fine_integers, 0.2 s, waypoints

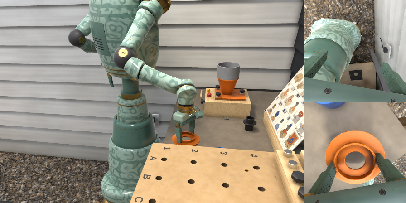R -34 -535 803, 0 -1 -100, -97 -23 0, 80. L 43 266 816, 6 -10 -99, 91 40 1, 110. Base. Camera -688 -1310 1395, 49 78 -39, 84 -55 -4
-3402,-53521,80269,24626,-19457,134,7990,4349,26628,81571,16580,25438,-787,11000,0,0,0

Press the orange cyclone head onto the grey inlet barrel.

1329,-51474,83761,24686,-19505,102,6990,4370,26618,81588,16579,25439,-792,11000,4,1,1
